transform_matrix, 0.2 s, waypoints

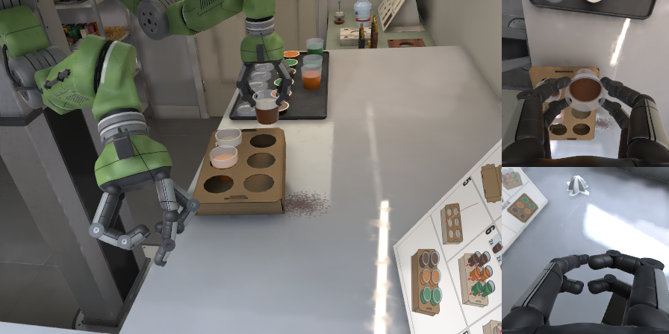R 411 -529 180, 35 -61 -71, -87 -50 0, 0, tips 0 0 147, 18 11 108, -18 11 108, -18 -11 108. L 463 7 135, 0 1 -100, 100 8 0, 42, tips 19 29 146, 18 -29 146, -18 -30 146, -18 30 146. Base. Camera 618 -856 545, -20 80 -56, 98 17 -9
right matrix: 0.354 -0.866 0.353 0.411 -0.614 -0.500 -0.611 -0.529 0.706 -0.001 -0.708 0.180; gripper: 0.000; thumb: 0.000 0.000 0.147; index: 0.018 0.011 0.108; middle: -0.018 0.011 0.108; ring: -0.018 -0.011 0.108
left matrix: -0.078 0.997 -0.001 0.463 0.997 0.078 0.009 0.007 0.010 -0.001 -1.000 0.135; gripper: 0.042; thumb: 0.019 0.029 0.146; index: 0.018 -0.029 0.146; middle: -0.018 -0.030 0.146; ring: -0.018 0.030 0.146
base: 0.000 0.000 0.000

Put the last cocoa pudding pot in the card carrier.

right matrix: 0.354 -0.866 0.354 0.411 -0.614 -0.501 -0.611 -0.529 0.706 -0.002 -0.708 0.180; index: 0.018 0.011 0.109
left matrix: -0.085 0.996 0.004 0.457 0.996 0.085 0.003 -0.029 0.003 0.004 -1.000 0.135; gripper: 0.027; thumb: 0.019 0.014 0.141; index: 0.018 -0.007 0.138; middle: -0.018 -0.007 0.139; ring: -0.018 0.006 0.138
